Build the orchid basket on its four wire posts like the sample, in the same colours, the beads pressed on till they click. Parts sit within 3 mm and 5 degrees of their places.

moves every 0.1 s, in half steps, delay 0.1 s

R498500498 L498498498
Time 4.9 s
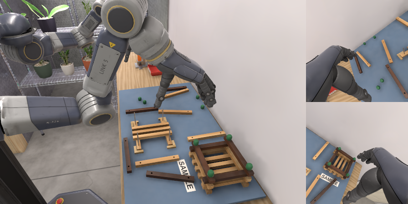C536 R513566344500600500599500517096t515488623i521606624m504606625r487607622l472604602e455578358 L482580444500600500401500484096t515512623i521394624m504394625r487393622l472396602e408569488

hold
Li501500500r500511501l500502501
Li502500500m501500500r500542494l502524507
R497498497 Li502500500m502500500r502563467l506554496
Lr503551448l507561468
Ll505539455
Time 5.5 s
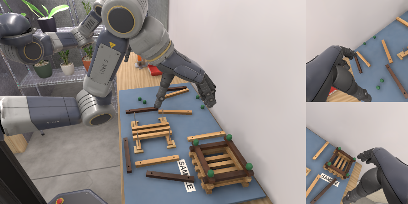C536 R513566344500600500599500517096t515488623i521606624m504606625r487607622l472604602e455578358 L482580444500600500401500484096t515512623i523395624m505394625r488437613l474423609e408569488

Ll501511465
Ll500499484
Lr500499495l500499494
Ll501500497
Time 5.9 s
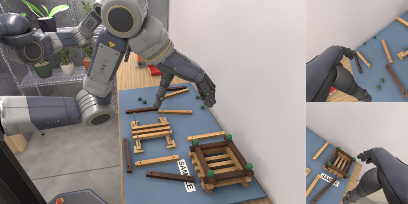C536 R513566344500600500599500517096t515488623i521606624m504606625r487607622l472604602e455578358 L482580444500600500401500484096t515512623i523394624m506394625r490461571l478461563e408569488

Ri501500500r500489501l500498501
Ri502500500m501500500r500458494l502476507
Ri502500500m502500500r502437467l506446496
Rm502500500r503449447l507439468
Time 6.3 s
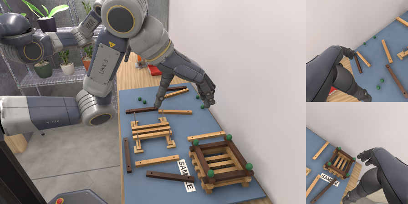C536 R513566344500600500599500517096t515488623i522605624m504606625r487590622l472598605e455578358 L482580444500600500401500484096t515512623i523394624m506394625r490460566l479461560e408569488

Rr502477457l505461455
Rl501489465
Rr500500496l500501484
Rr500500498l500501494
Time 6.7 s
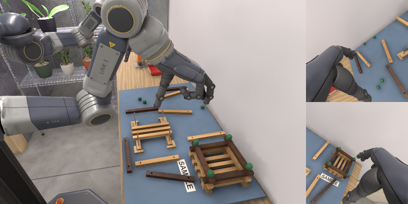C536 R513566344500600500599500517096t515488623i523606624m506606625r490540571l479538566e455578358 L482580444500600500401500484096t515512623i523394624m506394625r490460566l479461560e408569488

R498494498r500501495l501500497 L497492497
R498480498r500501496e500480500 L497478497e502482498
R497464497r500500498e500464500 L498464498e502464498
R497454497r500500499e500458498 L498456498e502458498
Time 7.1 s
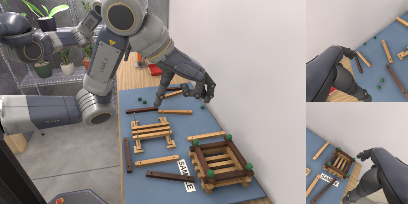C536 R513564344499600500599501517096t515488623i523606624m506606625r490540567l479539560e455576358 L482578444500600500401500484096t515512623i523394624m506394625r490460566l479461560e409567488

R497458497e500460498 L497458497e500458500
R498468498e498468500 L498466498e500466500
R498486498 L498484498
hold
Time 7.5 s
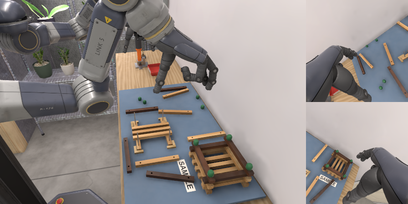C536 R513555344500600500599500517096t515488623i523606624m506606625r490540566l479539560e455568358 L482569444500600500401500484096t515512623i523394624m506394625r490460566l479461560e408558488

hold
hold
hold
hold
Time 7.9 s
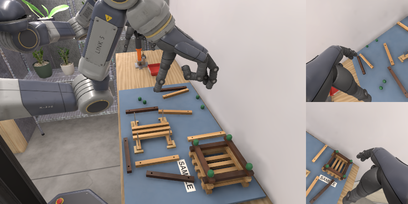C536 R513555344500600500599500517096t515488623i523606624m506606625r490540566l479539560e455568358 L482569444500600500401500484096t515512623i523394624m506394625r490460566l479461560e408558488

R499496496500500498500
R502492490501500496500
R508486483500502492500e510504484
R512478474499502487500e516506471
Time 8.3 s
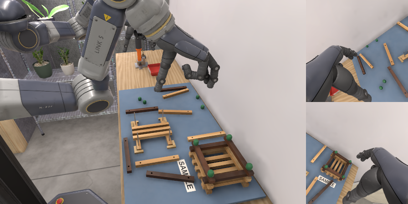C536 R514554343502600500599498517096t515488623i523606624m506606625r490540566l479539560e455567357 L482569444500600500401500484096t515512623i523394624m506394625r490460566l479461560e408558488

R513472466497502483500e520508461
R515466460496502479500e522510454
R515460456495500476500e524510446
R516454454491500474500e526508434
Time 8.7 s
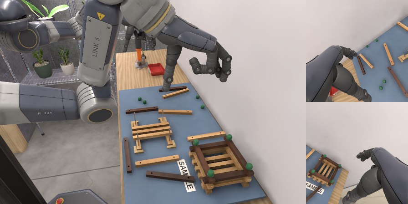C536 R518547336516599497598485515096t515488623i523606624m506606625r490540566l479539560e459569349 L482569444500600500401500484096t515512623i523394624m506394625r490460566l479461560e408558488

R513454456490498471500e524512425
R510456455488496471500e519514418
R507460458485494472500e515514409
R502466464485492476500e511512402
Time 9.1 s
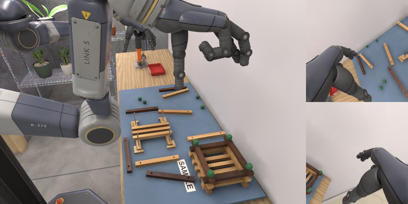C536 R522537326536592488592466520096t515488623i523606624m506606625r490540566l479539560e464571333 L482569444500600500401500484096t515512623i523394624m506394625r490460566l479461560e408558488

R496476469482490480500e504512396
R493488474479486483500e494514394
R490504479480484488500e484516392
R487522485481482494500e474514390
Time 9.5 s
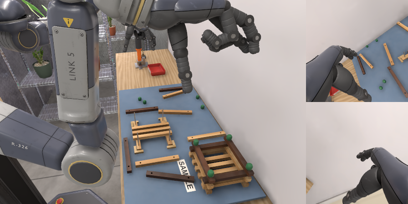C536 R522533320550584479584458533096t515488623i523606624m506606625r490540566l479539560e465574311 L482569444500600500401500484096t515512623i523394624m506394625r490460566l479461560e408558488

R482540490481480502500e466514393
R475554491484478507500e456512399
R471568492489478514500e447512403
R463582492492480521500e441510410
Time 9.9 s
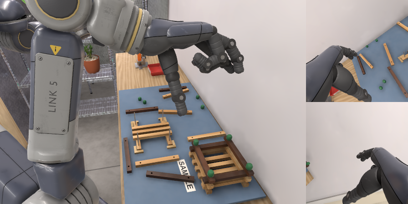C536 R518543318552582475579465551096t515488623i523606624m506606625r490540566l479539560e458576287 L482569444500600500401500484096t515512623i523394624m506394625r490460566l479461560e408558488

R455590492495480523500e435510419
R448592493500482527500e432510426
R444592494504484529500e432506436
R437588497507486532500e432506445
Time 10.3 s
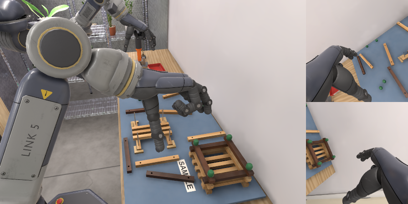C536 R508563316539590479576481562096t515488623i523606624m506606625r490540566l479539560e443579269 L482569444500600500401500484096t515512623i523394624m506394625r490460566l479461560e408558488

R435582498509488533500e434506453
R434572500512490531500e438506462
R436562501513492527500e443504470
R440552502513494525500e448504475
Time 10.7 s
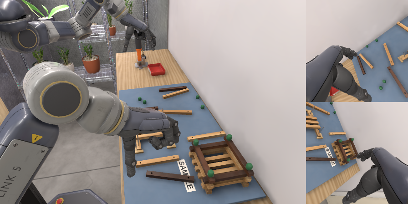C536 R493581316519598489573494568096t515488623i523606624m506606625r490540566l479539560e429580258 L482569444500600500401500484096t515512623i523394624m506394625r490460566l479461560e408558488

R446540505511496523500e457502481
R454530505510498519500e466500487
R464522505509498514500e473502492
R477516503506500509500e483502494
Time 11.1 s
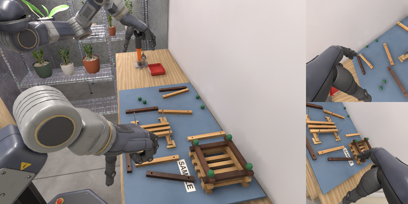C536 R482590318504600498572499570096t515488623i523606624m506606625r490540566l479539560e418581254 L482569444500600500401500484096t515512623i523394624m506394625r490460566l479461560e408558488

R485508501503500505500e492500498
R494502501502500502500
hold
hold
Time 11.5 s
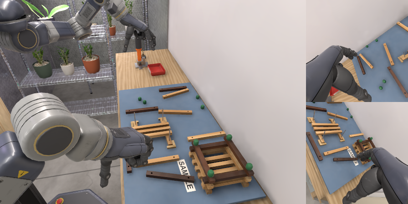C536 R480591318500600500572500570096t515488623i523606624m506606625r490540566l479539560e415581253 L482569444500600500401500484096t515512623i523394624m506394625r490460566l479461560e408558488

hold
hold
hold
R496496499
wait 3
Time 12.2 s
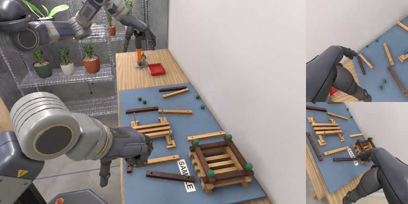C536 R479591318500600500572500570096t515488623i523606624m506606625r490540566l479539560e415581253 L482569444500600500401500484096t515512623i523394624m506394625r490460566l479461560e408558488

B504503500
B514512501
B526522501
B532527501
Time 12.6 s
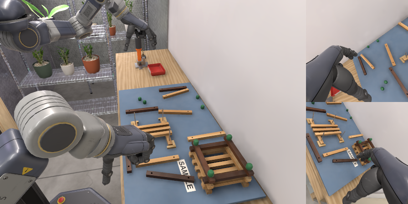C536 R482591320500600501572499570096t515488623i523606624m506606625r490540566l479539560e418581255 L484568446501600501401501483096t515512623i523394624m506394625r490460566l479461560e410558490

B532526501
B524520501
B511510500
R483496484
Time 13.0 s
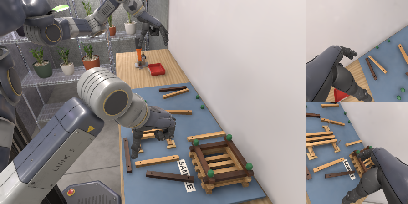C536 R495591337499600499571501570096t515488623i523606624m506606625r490540566l479539560e429581268 L497570463499600499401499483096t515512623i523394624m506394625r490460566l479461560e421558503

hold
hold
hold
hold
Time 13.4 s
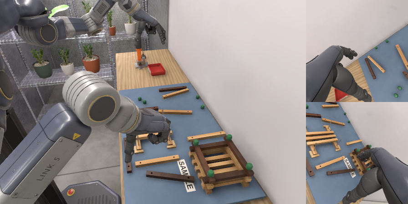C536 R491591333500600501572499570096t515488623i523606624m506606625r490540566l479539560e428581269 L493568459501600500401501483096t515512623i523394624m506394625r490460566l479461560e421558504

hold
hold
hold
hold
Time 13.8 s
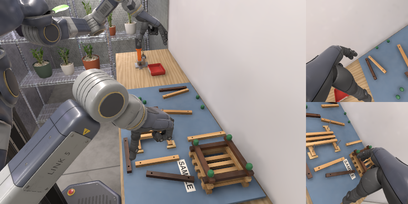C536 R493591335500600500571500570096t515488623i523606624m506606625r490540566l479539560e429581269 L495569461500600500401500483096t515512623i523394624m506394625r490460566l479461560e421558504

R500496502500498500500t500503501i500494501m500497500 L504496499500502500500t500497501i501506501m500503500
R502494511500496500500t500511501i500485501m500488500 L516496503500508500500t500489501i501515501m500512500
R504496517500492500500t500512501i501486501m500488500 L529498506500514500500t500488501i500514501m500512500
R503498523500488500500t500512500i501489500m500488500 L539500508500520500500t500488500i500511500m500512500
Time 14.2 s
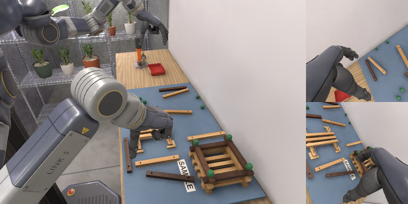C536 R493590335500600500570500572087t515495625i523594626m506599625r490540566l479539560e430581269 L497568460500600500401500487086t515505625i524406626m506401625r490460566l479461560e422558503

R504502529500482500500t500511500i500489500m500488500 L545504508500524500500t500489500i500511500m500512500
R505504536500480500500t500513500i500489500m500488500 L550510507500528498500t500487500i500511500m500512500
R504508538500478500500t500514500i500489500m500488500 L550522507500528498500t500486500i500511500m500512500
R504514538500478500500t500512500i500488500m500488500 L545534508498528500500t500488500i500512500m500512500
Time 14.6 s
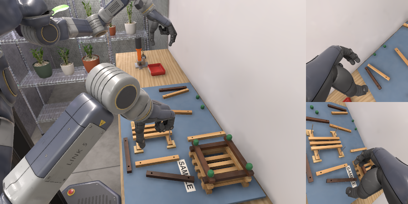C536 R494591342500600500559500580057t515510624i524581626m506584625r490540566l479539560e436580271 L508570462500600500400500506057t515490624i524419626m506416625r490460566l479461560e426559501

R505522534500478498500t500510500i500489500m500488500 L539540508498528500500t500490500i500511500m500512500e510518490
R504526529500478498500t500509500i500494500m500490500 L532546505500528498500t500491500i500506500m500510500
R501530525500478500500t500502500i500496500m500495500 L526550504500528498500t500498500i500504500m500505500
R501534523500478500500t500503500m500497500 L522552503500530498500t500497500m500503500
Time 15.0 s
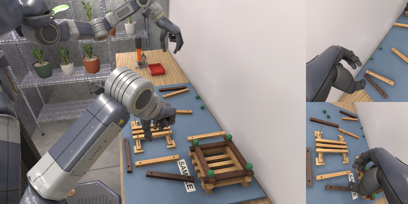C536 R496596350500600500545500589032t515522624i524569626m506570625r490540566l479539560e441582274 L517580464500600500404500528032t515478624i524431626m506430625r490460566l479461560e428563499

R502536519502478500500t500501500e508510512 L518552504500530498500t500499500
R501538515502476500500t500506499i500497499m500497499r500500499l500501499 L514554503500528500500t500494499i500503499m500503499r500500498l500499499
R499538512500478498500t500501500i500499500m500499500r501500500 L512556503500528500500t500499500i500501500m500501500r500500499
R500540510500478498500t500501500i500501500r501500500 L510558500500528498500t500499500i500499500
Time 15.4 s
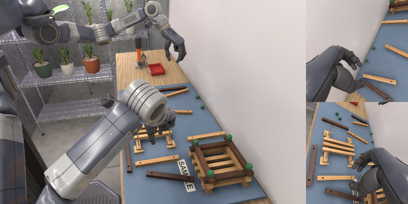C536 R497605354499600500528500596026t515526624i524566625m506567625r490540566l479539559e443584277 L521592464499600500412500548026t515474624i524434625m506433625r490460566l479461559e430569496

R500540508500478500500m500501500r500500501l500500501 L508558500500528498500r500500501l500500501
R500540508500478500500i500501500r499500500 L506556501500528500500i500499500e511514486
R499540506500478500500 L506556501500530500500e514510485
R499538504500478500500 L504558501500530500500e516512481
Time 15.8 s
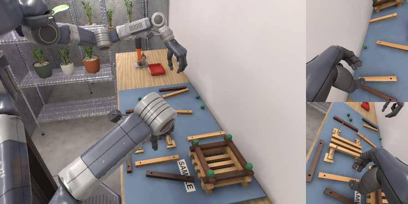C536 R497614356500600500512500599028t515525624i524568625m506568625r490540566l479539560e443588280 L523605465500600500425500566027t515475624i524432625m506433625r490460566l479461560e432574493

R497540503500478500500 L502558498500528500500e517512479
R498540502500478500500 L500556500500528498500
R498536502500478498500 L498556500500528498500
R498532502500482498500 L498554500500528500500
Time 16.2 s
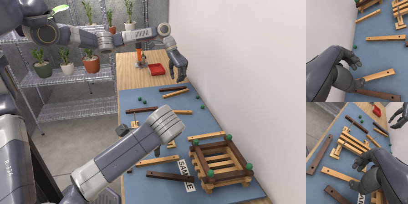C536 R497623356500600500495500600028t515525624i524568625m506568625r490540566l478539560e445590282 L524618465500600500441500581027t515475624i524432625m506433625r490460566l479461560e435577489

R498528500500486500500 L500546500500524500500
R498522500500488500500 L500536500500518500500
R498516500500492500500 L498526500500512498500
R498510500500496500500 L496518499500508498500
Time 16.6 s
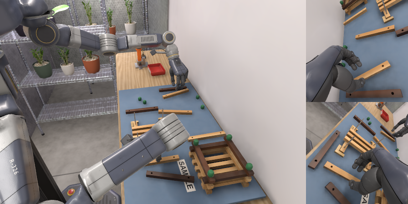C536 R497629356500600500484500599028t515525624i524568625m506568625r490540566l478539560e445591284 L525628465500600500455500589027t515475624i524432625m506433625r490460566l479461560e440578484

R498504500 L496508499
hold
R498500500
hold
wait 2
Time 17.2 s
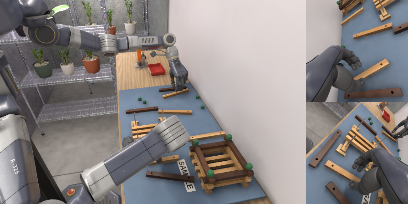C536 R497630356500600500483500599028t515525624i524568625m506568625r490540566l478539560e445592285 L525630465500600500457500590027t515475624i524432625m506433625r490460566l479461560e440578483

hold
L496498501
hold
L496498499
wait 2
L498510500
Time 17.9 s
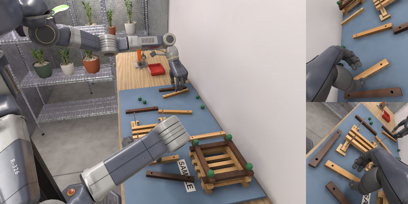C536 R497630356500600500483500599028t515525624i524568625m506568625r490540566l478539560e445592285 L524630465500600500457500590027t515475624i524432625m506433625r490460566l479461560e440578483

L500524500
L500530500
L498526498t500496500i500505500m500504500
L497518497t500495500m500505500
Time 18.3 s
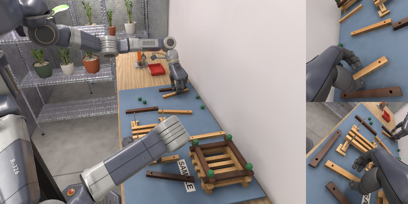C536 R497630356500600500483500599028t515525624i524568625m506568625r490540566l478539560e445592285 L525635465500600500457500590027t515475624i524432625m506433625r490460566l479461560e441579481

L496510499t500495500i500506500m501505500
L498504502t500496500i500506500m501505500
Lt500496500i500506500m500505500
Lt500496500i500506500m500506500
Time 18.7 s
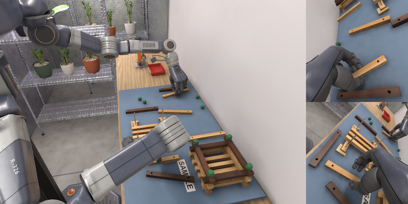C536 R497630356500600500483500599028t515525624i524568625m506568625r490540566l478539560e445592285 L525637465500600500457500590015t515469624i524440626m507439626r490460566l479461560e441580480

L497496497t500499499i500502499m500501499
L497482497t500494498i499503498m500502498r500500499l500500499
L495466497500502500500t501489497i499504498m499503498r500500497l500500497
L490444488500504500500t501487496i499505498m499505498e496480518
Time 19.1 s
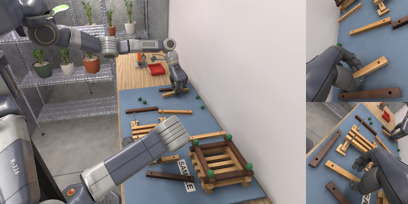C536 R497630356500600500483500599028t515525624i524568625m506568625r490540566l478539560e445592285 L525635465500600500457500590013t515469624i524442625m507441625r490460566l479461559e441580481

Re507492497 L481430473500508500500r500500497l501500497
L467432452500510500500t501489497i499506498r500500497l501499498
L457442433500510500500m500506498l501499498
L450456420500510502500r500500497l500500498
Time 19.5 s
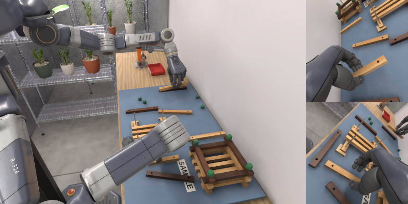C536 R497630356500600500483500599028t515525624i524568625m506568625r490540566l478539560e446591284 L520621457501600500463500593011t515468624i524441625m506441625r490460562l479460556e438578485

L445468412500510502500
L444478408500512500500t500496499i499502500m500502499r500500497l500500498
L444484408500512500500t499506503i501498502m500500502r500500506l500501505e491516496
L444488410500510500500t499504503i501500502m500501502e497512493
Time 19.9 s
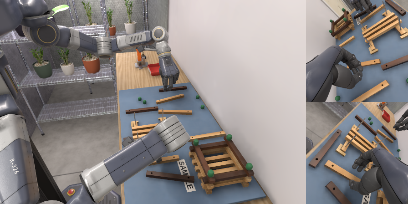C536 R497630356500600500483500599028t515525624i524568625m506568625r490540566l478539560e446591284 L508615437500600501471500596000t516458622i523447624m506447623r491460559l479460554e434582486

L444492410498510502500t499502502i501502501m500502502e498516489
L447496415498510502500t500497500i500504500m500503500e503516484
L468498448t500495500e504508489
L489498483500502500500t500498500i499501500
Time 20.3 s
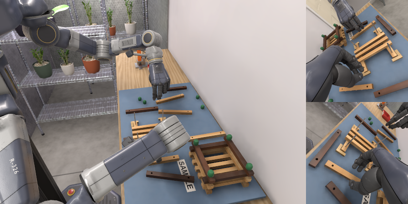C536 R497630356500600500483500599028t515525624i524568625m506568625r490540566l478539560e446591284 L497613419500600500478500598000t515460624i524448626m506449625r491460566l479461559e433586484

Lt500496499i499503499m500503499r500500499
Lt501491497i499506498m500505498r500500497l500500498
L502498502t501492497i499505498m500504498r500500498
L513494505500504500500t501500499i500497500m500496500
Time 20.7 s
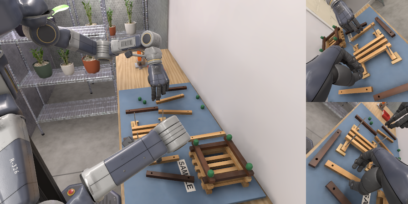C536 R497630356500600500483500599028t515525624i524568625m506568625r490540566l478539560e446591284 L497613418500600500478500598000t515458624i524450625m506450625r491460564l479461558e433586484

L532494511500510500500t500511500i500487501m500487500r499500502l500500501
L557500519500516500500t500516500i501486500m500483500
L573512522500522500500t500514501i500486500r500500502l500500502
L575530524498524498500
